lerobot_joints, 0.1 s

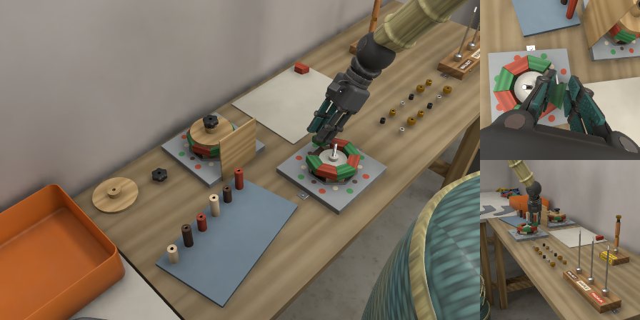R joints 136 7 20 110 22 -31 70, 668 15 99, -9 48 -87, 98 19 0, 25. Torso joints 589. Camera -130 351 865, 69 -11 -71, -18 -98 -2
{"j1.pos": 135.8, "j2.pos": 6.6, "j3.pos": 20.1, "j4.pos": 110.1, "j5.pos": 21.5, "j6.pos": -30.7, "j7.pos": 70.5, "grip.pos": 22, "t1.pos": 588.8}

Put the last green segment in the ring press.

{"j1.pos": 135.5, "j2.pos": 6.7, "j3.pos": 20.1, "j4.pos": 110.4, "j5.pos": 21.6, "j6.pos": -30.1, "j7.pos": 70.2, "grip.pos": 17, "t1.pos": 588.8}
